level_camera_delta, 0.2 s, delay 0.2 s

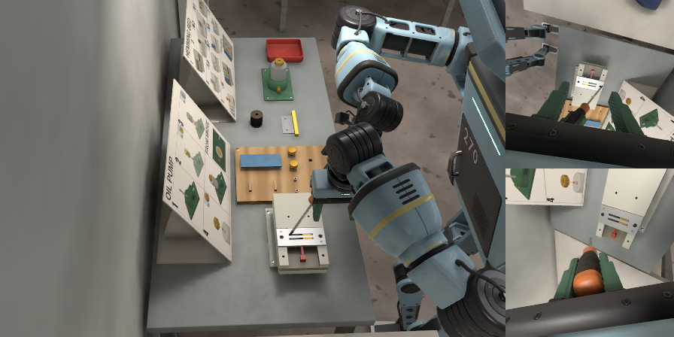R 185 922 769, -47 84 -26, 74 54 40, 29. L 185 847 636, 0 100 10, -100 0 -5, 60. Base. Camera 1193, 2 75 66, 100 -3 0

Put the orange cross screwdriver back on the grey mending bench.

R493497493482433518471 L499503505500500500500 B500500500
